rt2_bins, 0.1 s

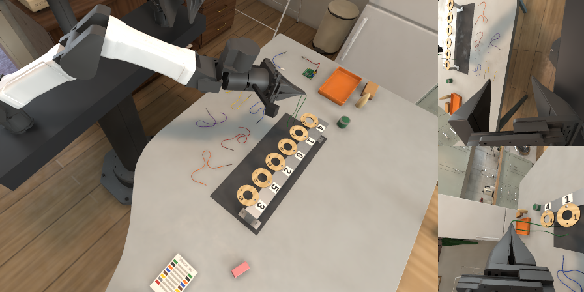R 656 140 987, 69 69 -21, -1 -28 -96, 0. L 232 192 980, 46 -35 -82, -89 -17 -43, 75. Camera 702 -359 1439, -24 46 -85, 83 55 7

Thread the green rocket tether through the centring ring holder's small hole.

0 128 128 128 128 128 128 255 128 128 128 128 128 128 0
